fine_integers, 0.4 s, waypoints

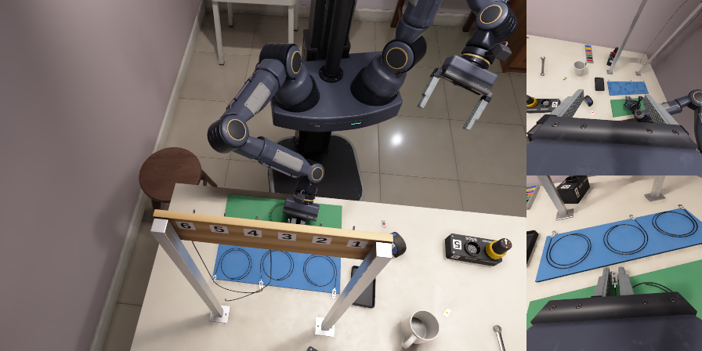R 543 -199 778, 75 -29 -60, -36 -93 -1, 15. L 446 147 1248, 64 -49 -60, -42 -87 26, 110. Base. Camera 979 -308 1957, -50 2 -87, 8 100 -3
54310,-19870,77832,26282,-4997,13137,1497,44593,14718,124772,24498,-3980,11006,11000,0,0,0

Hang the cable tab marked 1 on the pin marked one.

54392,-19880,78060,26281,-4988,13149,13,44598,14723,124767,24487,-3985,11029,11000,6,2,0
